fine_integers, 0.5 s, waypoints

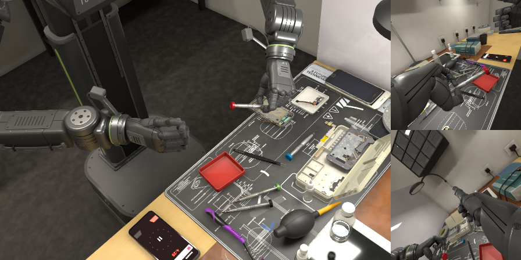R 515 -119 221, 25 97 0, 97 -25 0, 0, tips 54 81 67, 19 49 74, 4 50 78, -10 47 74, -25 43 64. L 544 69 110, -13 -48 -87, -87 47 -13, 0, tips 15 -29 90, 16 -46 91, 5 -38 53, -9 -35 47, -18 -35 43. Base. Camera 937 -415 763, -53 39 -75, 69 72 -11
51453,-11903,22144,-13975,-10730,-13929,0,5409,8077,6724,1871,4902,7442,409,5018,7790,-1038,4709,7403,-2457,4324,6376,54365,6898,10960,13571,-23644,5073,0,1509,-2948,9037,1606,-4608,9144,535,-3768,5251,-875,-3505,4722,-1818,-3463,4264,0,0,0

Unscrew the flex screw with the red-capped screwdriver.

51455,-11896,22146,-13973,-10726,-13934,0,5417,8080,6716,1872,4895,7433,409,5013,7748,-1037,4701,7393,-2460,4318,6368,54362,7900,11093,13146,-19955,8808,37,1559,-3366,8857,1671,-4168,8911,536,-3770,5243,-894,-3522,4706,-1781,-3464,4254,11,1,1
